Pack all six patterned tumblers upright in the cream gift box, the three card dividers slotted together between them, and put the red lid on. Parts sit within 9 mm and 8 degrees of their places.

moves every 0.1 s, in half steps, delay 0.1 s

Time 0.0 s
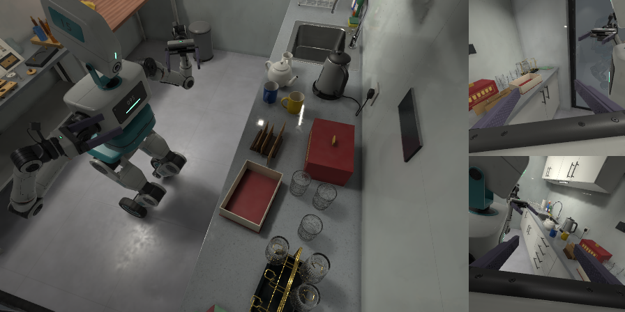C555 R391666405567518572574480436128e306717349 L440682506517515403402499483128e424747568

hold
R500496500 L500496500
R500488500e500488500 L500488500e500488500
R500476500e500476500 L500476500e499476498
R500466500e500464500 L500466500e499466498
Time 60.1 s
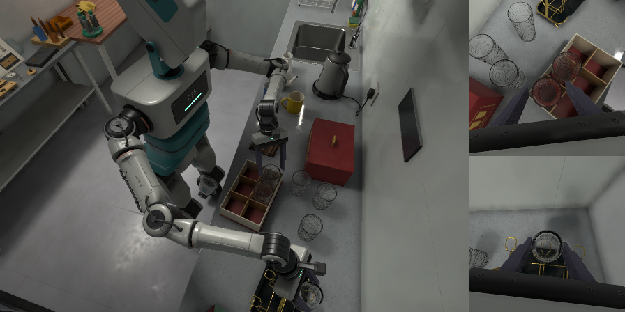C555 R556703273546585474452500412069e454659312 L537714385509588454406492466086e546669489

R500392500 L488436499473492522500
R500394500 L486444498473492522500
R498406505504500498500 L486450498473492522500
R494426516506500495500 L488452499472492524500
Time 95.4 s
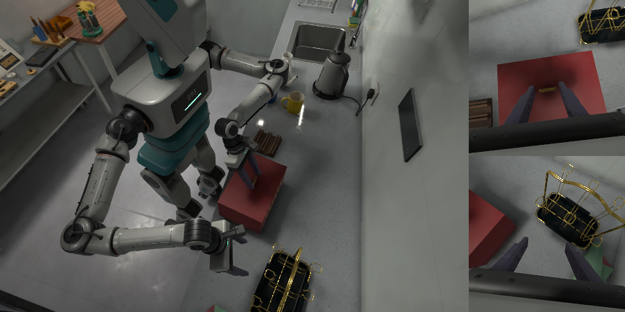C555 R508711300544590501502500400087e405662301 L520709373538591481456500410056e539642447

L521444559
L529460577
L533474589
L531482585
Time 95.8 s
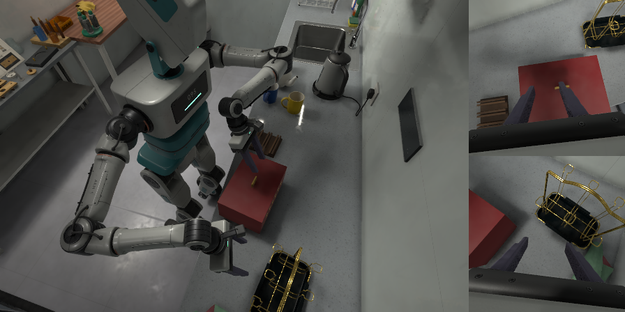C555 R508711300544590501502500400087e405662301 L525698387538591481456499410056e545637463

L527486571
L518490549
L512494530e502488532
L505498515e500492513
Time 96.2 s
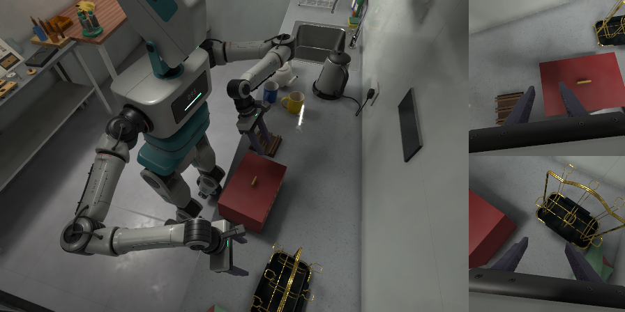C555 R508711300544590501502500400087e405661301 L530695400538591481456499410056e547636476

hold
hold
hold
hold
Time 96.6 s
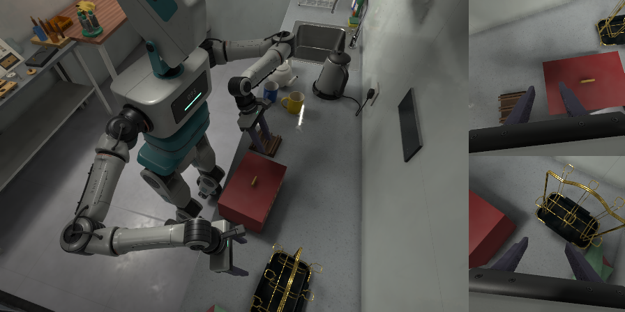C555 R508711300544590501502500400087e405661301 L530695401538591481456500410056e547636476

hold
hold
hold
hold
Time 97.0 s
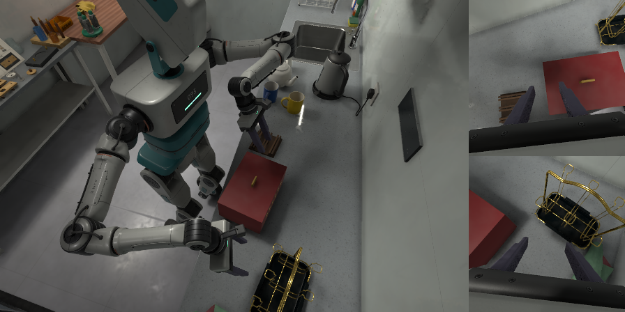C555 R508711300544590501502500400087e405661301 L530695401538591481456500410056e547636476

hold
hold
hold
hold
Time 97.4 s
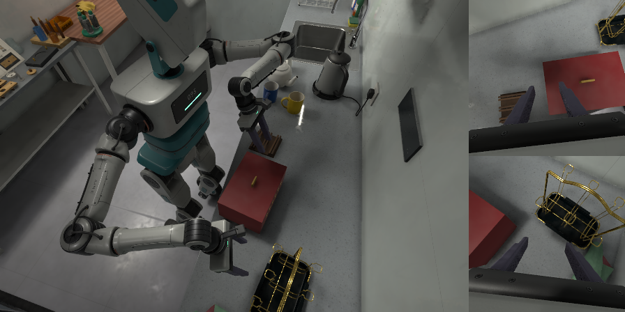C555 R508711300544590501502500400087e405661301 L530695401538591481456500410056e547636476

done
